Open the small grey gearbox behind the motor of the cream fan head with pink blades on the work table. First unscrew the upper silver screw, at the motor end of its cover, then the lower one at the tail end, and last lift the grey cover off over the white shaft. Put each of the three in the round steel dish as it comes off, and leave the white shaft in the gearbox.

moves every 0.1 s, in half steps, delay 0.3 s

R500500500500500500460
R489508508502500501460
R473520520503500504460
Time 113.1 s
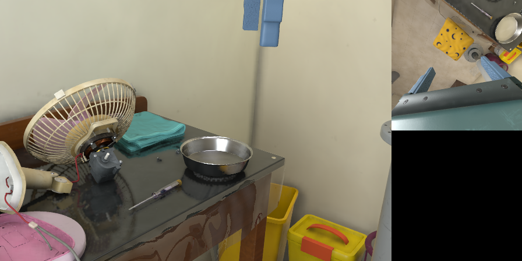C520 R523520406500600500494500600110

R454534535505500507460
R438544546511500510460
R426554556514498513460
R419558561516498517460
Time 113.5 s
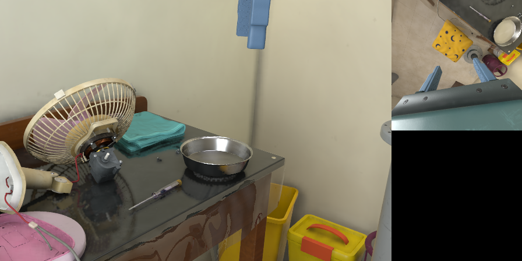C520 R518524410498600502494498600070

R419560563520498519461
R417562562522498519500
R419562561521498521500
R421566562521500521500
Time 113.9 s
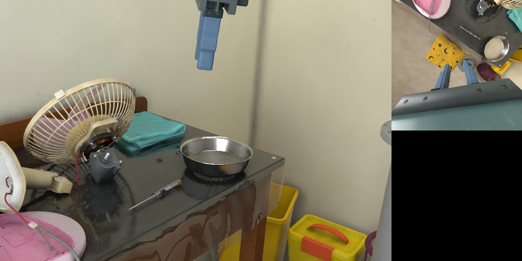C520 R502535422487598513494486599030

R424566561521500521500
R425570559519498520500
R428572556517498519500
R433576556518498518500
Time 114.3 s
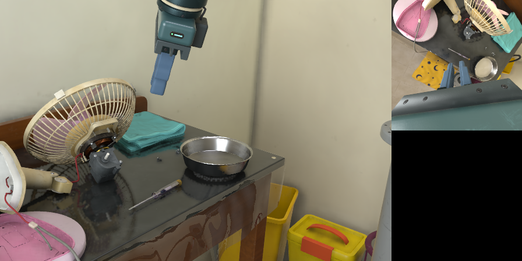C520 R485549435473592527496471596014

R444572546515498514500
R458564537510500511500
R472548526505500507500
R483530516503500504500
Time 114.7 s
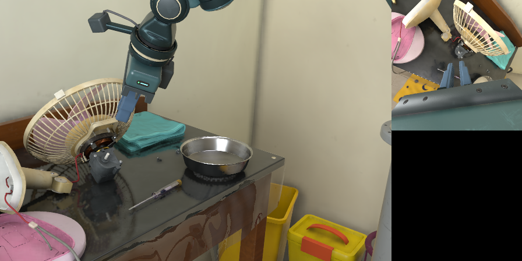C520 R472564446463585538499459591014

R489516508
R494510504
hold
hold
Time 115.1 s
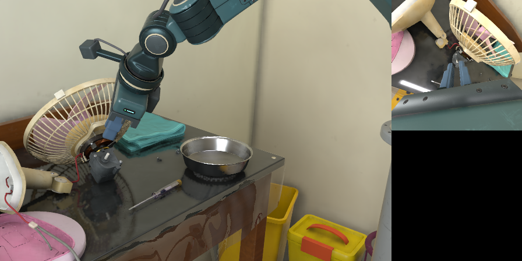C520 R467571451460582540501456590014

hold
R495510502511480492495
R490520506520460481500
R488524507526446473500
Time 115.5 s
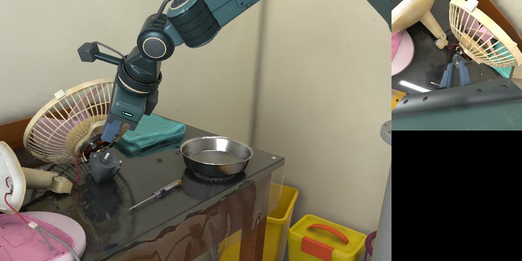C520 R467572451460582540501456590014

R488522507531438468500
R488522507534434467500
R487524509534434467500
R485526508530444470500
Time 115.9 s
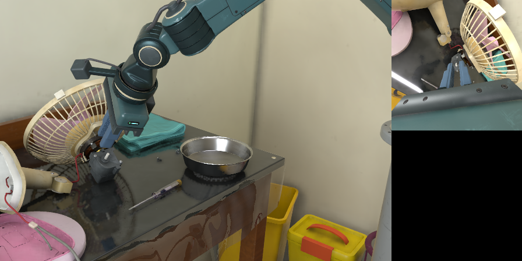C520 R465577452460582540462445574008

R485526508523454476500
R488522506513474486500
R488516506504490495500
R494512504
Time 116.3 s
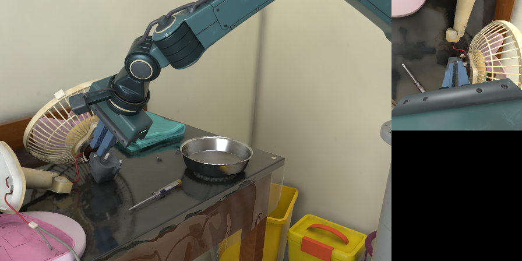C520 R462582454461582541426445539008

R496506503
hold
hold
R500500500
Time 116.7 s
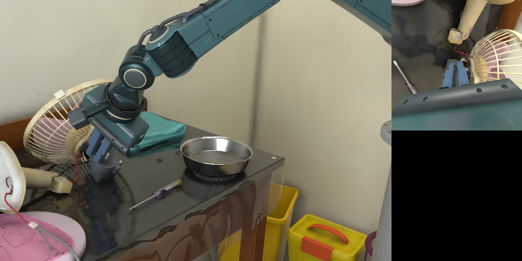C520 R460584455460582541423446534008

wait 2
R497502501
R495504502
R494506504
R496506505
R498508504
R496508503
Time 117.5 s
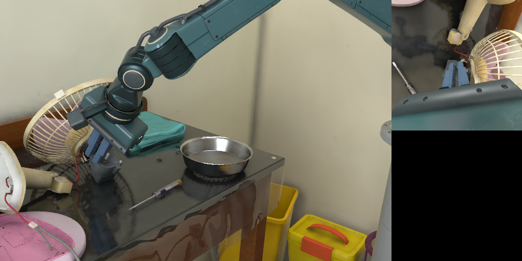C520 R459585455460582541424446535008

hold
hold
hold
R499502502500500500492
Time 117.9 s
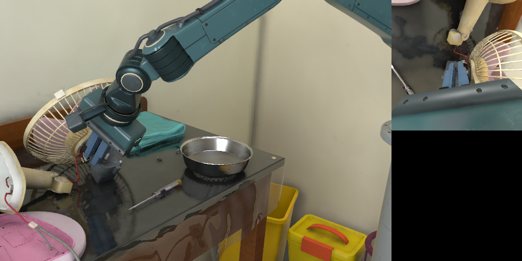C520 R459586455460582541424446535008

R500500500
hold
R500500500
hold
hold
